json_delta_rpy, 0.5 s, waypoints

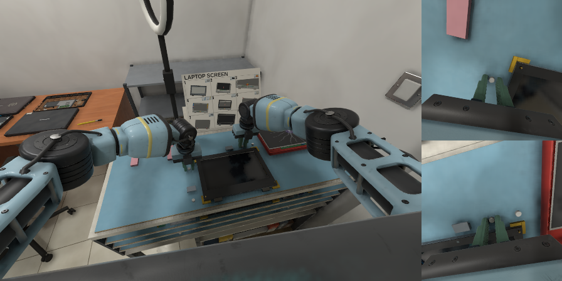R 611 -241 25, 1 0 -100, 8 -100 0, 15. L 513 25 23, 0 1 -100, 8 -100 -1, 20. Base. Head -8 45. Camera 102 -11 588, 70 -10 -71, -14 -99 0

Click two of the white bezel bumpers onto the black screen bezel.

{"right": {"position": {"x": -1.9, "y": -2.7, "z": 15.0}, "rotation": {"roll": 0.0, "pitch": 0.1, "yaw": 0.0}, "grip": 0.00}, "left": {"position": {"x": 2.2, "y": -2.4, "z": 15.1}, "grip": 0.00}, "base": {"forward": 0.0, "left": -0.1, "turn_left": 0.0}, "head": {"pan": -0.1, "tilt": 0.1}}
